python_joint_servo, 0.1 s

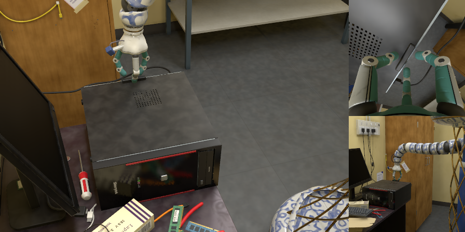R joints -58 27 15 3 7 -30 74, 787 306 195, 5 8 -100, 70 -71 -2, 42, tips 0 -29 146, 25 14 146, -25 14 147. Torso joints 640. Camera 133 1188 938, 38 -66 -65, -87 -49 0
arm.servo_j([-1.016, 0.469, 0.269, 0.050, 0.127, -0.517, 1.288])
arm.gripper.move(0.042)
arm.move_thumb(0.000, -0.029, 0.146)
arm.move_index(0.025, 0.014, 0.146)
arm.move_middle(-0.025, 0.014, 0.147)
torso.move(0.640)

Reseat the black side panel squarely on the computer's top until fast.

arm.servo_j([-1.005, 0.469, 0.260, 0.045, 0.123, -0.509, 1.291])
arm.gripper.move(0.029)
arm.move_thumb(0.000, -0.026, 0.146)
arm.move_index(0.022, 0.013, 0.146)
arm.move_middle(-0.022, 0.013, 0.147)
